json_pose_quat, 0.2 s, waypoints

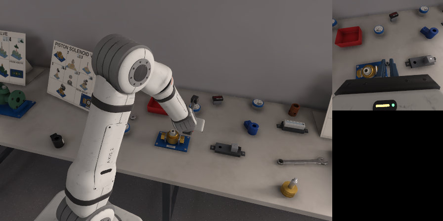R 581 -114 134, 67 4 -74, 8 -100 3, 10. Base. Camera -113 -298 849, 68 30 -67, 41 -91 1
{"arm": {"position": [0.581, -0.114, 0.134], "rotation": [0.002, -0.933, -0.044, -0.358], "gripper": 0.010}, "base": [0.000, 0.000, 0.000]}

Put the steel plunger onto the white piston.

{"arm": {"position": [0.566, -0.063, 0.134], "rotation": [0.017, -0.934, -0.062, -0.352], "gripper": 0.000}}
